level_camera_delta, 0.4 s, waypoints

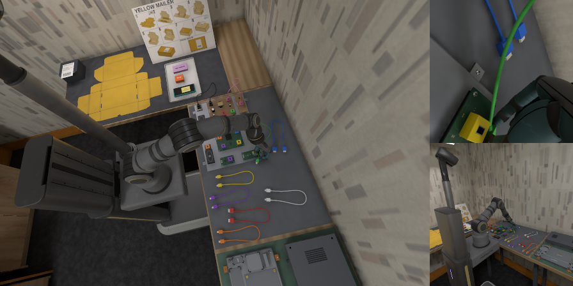R 98 885 290, -33 83 -45, 94 24 -24, 6, tips 13 24 104, 13 48 106, 5 36 62. Base. Camera 903, -11 91 39, 99 12 0

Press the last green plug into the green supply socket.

R500489502500501499494t501513497i503488495m500500495 B500500500
